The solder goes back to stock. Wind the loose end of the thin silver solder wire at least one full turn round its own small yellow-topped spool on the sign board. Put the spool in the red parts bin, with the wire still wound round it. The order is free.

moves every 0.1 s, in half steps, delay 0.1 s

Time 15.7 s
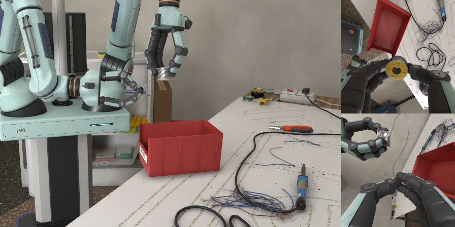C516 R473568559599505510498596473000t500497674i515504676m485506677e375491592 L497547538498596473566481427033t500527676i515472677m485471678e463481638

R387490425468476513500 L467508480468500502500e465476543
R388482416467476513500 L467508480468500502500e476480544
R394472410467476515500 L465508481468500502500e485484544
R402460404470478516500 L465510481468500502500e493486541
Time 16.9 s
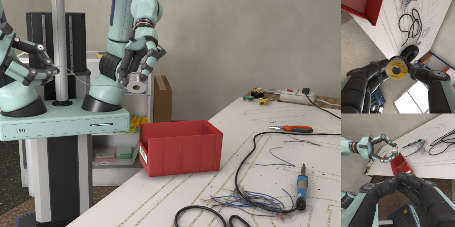C516 R421544511581548534495563422000t500497674i515504676m485506677e354497574 L478552525496563422567444451033t500527676i515472677m485471678e459473658

R490448465488494508500 L488504493486500502500e552508511
R493462475492496506500 L490502493489500501500
R497474484493498503500 L491500495491500500500
R499478489495498503500
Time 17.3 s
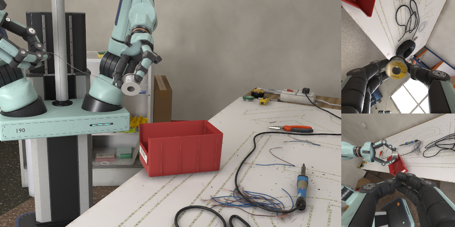C516 R418534503576557533495555417000t500497674i515504676m485506677e352504568 L475553523495555416568440457033t500527676i515472677m485471678e469475660

R501484493496498502500 L496500502497504495500e532508507
R503492496 L496498502498512481500e527508505
R507500501 L500498500496522464500
R511502506 L498498501495534447500
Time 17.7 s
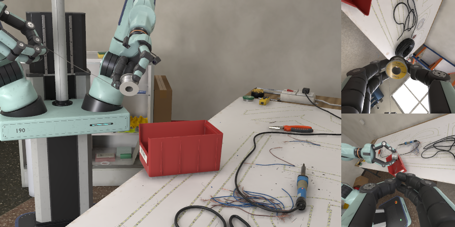C516 R419531501574559532495552415000t500497674i515504676m485506677e353506566 L474553522496553415559433455033t500527676i515472677m485471678e476477661

R514504507 L500500500495540436500
R515504508 L500500500496544429500
R518504509 L500500500496548425500
R515502508 L498498501496548425500
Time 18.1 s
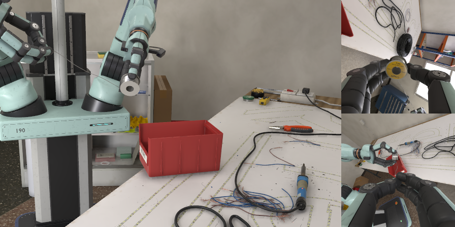C516 R422532503574559532495552415000t500497674i515504676m485506677e354505567 L474553522496553415515416447033t500527676i515472677m485471678e478477661

R513500509 L501500502496546425500
R517500512 L500498500496546425500
R518500514 L500498500496548425500
R515500513 L498498501496548425500
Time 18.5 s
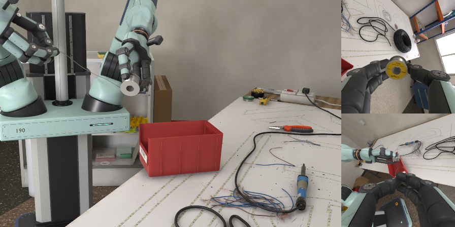C516 R425532505574559532495552415000t500497674i515504676m485506677e356503569 L474553522495553415450425456033t500527676i515472677m485471678e478477661

R514500511 L500500500495544427500
R511502508 L500500500494536441500
R507502506 L500500500498526457500
L501500502499514478500
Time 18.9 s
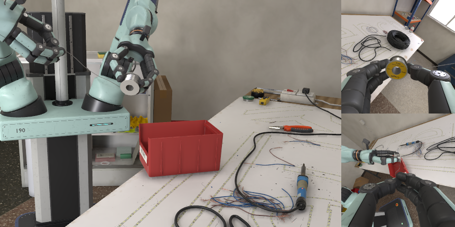C516 R428532507574559532495552415000t500497674i515504676m485506677e358501571 L474553522495552415410461481033t500527676i515472677m485471678e478477661

hold
hold
hold
hold
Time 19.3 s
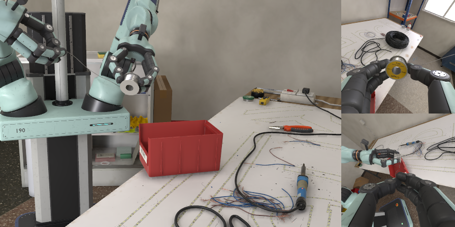C516 R428533507574559532495552415000t500497674i515504676m485506677e358501572 L474553522495552415405470487033t500527676i515472677m485471678e479477662

R504500503 L500500500499510483500
R508500503501498502500 L500500500498522463500
R512500503 L500500500498534444500
R515504504500498504500 L500498500495544427500
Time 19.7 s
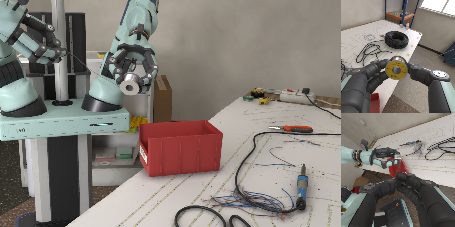C516 R429533508574559533495553415000t500497674i515504676m485506677e359502571 L474553522495552415401488498033t500527676i515472677m485471678e478477661

R516504506 L500498500494552417500
R518504505499498503500 L503500501494554412500
R517506503500498504500 L500500500496554411500
R516510501 L497500499496554411500
